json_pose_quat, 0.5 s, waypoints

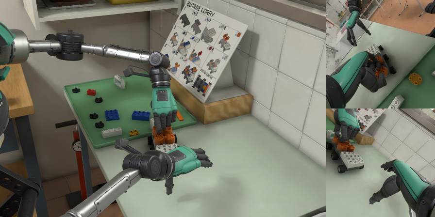R 566 -96 65, 26 29 -92, 77 52 38, 96, tips 15 -12 123, 21 106 124, 4 106 125, -13 107 122, -28 104 102. L 532 143 53, 0 3 -100, 2 100 3, 8, tips 18 -30 106, 18 -62 107, 7 -44 65, -10 -43 58, -22 -41 52. Base. Camera 391 -802 674, 14 86 -49, 99 -16 1
{"right": {"position": [0.566, -0.096, 0.065], "rotation": [0.052, 0.453, 0.869, 0.192], "gripper": 0.096, "thumb": [0.015, -0.012, 0.123], "index": [0.021, 0.106, 0.124], "middle": [0.004, 0.106, 0.125], "ring": [-0.013, 0.107, 0.122], "little": [-0.028, 0.104, 0.102]}, "left": {"position": [0.532, 0.143, 0.053], "rotation": [0.000, -0.010, -1.000, -0.014], "gripper": 0.008, "thumb": [0.018, -0.030, 0.106], "index": [0.018, -0.062, 0.107], "middle": [0.007, -0.044, 0.065], "ring": [-0.010, -0.043, 0.058], "little": [-0.022, -0.041, 0.052]}, "base": [0.000, 0.000, 0.000]}

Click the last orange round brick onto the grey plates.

{"right": {"position": [0.567, -0.095, 0.065], "rotation": [0.051, 0.453, 0.869, 0.191]}, "left": {"position": [0.532, 0.144, 0.053], "rotation": [0.003, -0.011, -1.000, -0.002], "gripper": 0.000, "thumb": [0.018, -0.032, 0.105], "index": [0.019, -0.058, 0.106], "middle": [0.007, -0.045, 0.066], "ring": [-0.011, -0.043, 0.058], "little": [-0.021, -0.042, 0.052]}}
